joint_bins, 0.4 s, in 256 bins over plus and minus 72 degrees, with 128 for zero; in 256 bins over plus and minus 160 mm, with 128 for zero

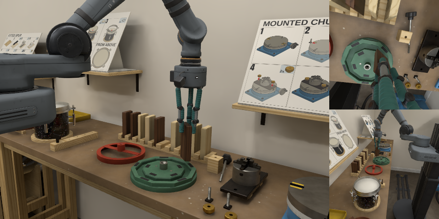R joints 23 9 35 111 -10 40 -96, 501 -248 158, -1 0 -100, 81 -59 -1, 27. Torso joints 876. Base. Camera -251 -705 414, 79 58 -22, 59 -81 1

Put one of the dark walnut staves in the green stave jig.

127 129 136 129 129 118 132 36 128 128 128 128
